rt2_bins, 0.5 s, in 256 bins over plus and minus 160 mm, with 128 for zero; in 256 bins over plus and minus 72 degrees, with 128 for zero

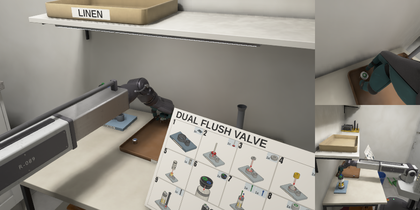R 875 209 31, 17 27 -95, 86 -50 1, 17, tips 15 22 122, 15 72 123, 6 36 87, -9 31 78, -18 32 71. Base. Camera 119 -657 661, 57 69 -44, 76 -65 -1

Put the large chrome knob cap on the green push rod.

0 129 129 122 128 128 128 240 128 132 128 128 125 128 128 128 128 128 128 128 128 128 128 128 128 128
